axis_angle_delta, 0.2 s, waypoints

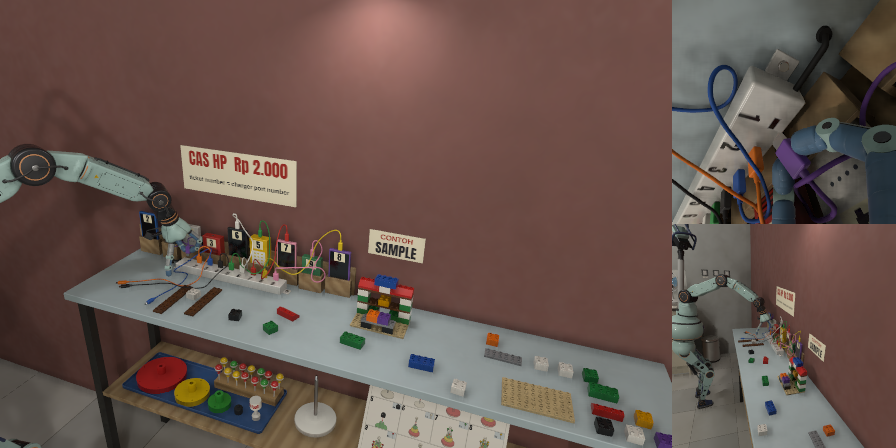R 539 -492 56, 31 -19 -93, 93 -17 34, 79, tips 0 -111 126, 14 7 131, -14 8 131. Base. Camera -873 -1182 829, 91 12 -39, 14 -99 4

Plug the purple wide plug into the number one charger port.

position: 0.0 -0.1 -0.9; rotation: 0.29 0.91 -0.30 0.1; gripper: 6.4; thumb: 0.0 0.1 0.0; index: -0.8 0.0 -0.4; middle: 0.8 -0.1 -0.4
base: 0.0 0.0 0.0
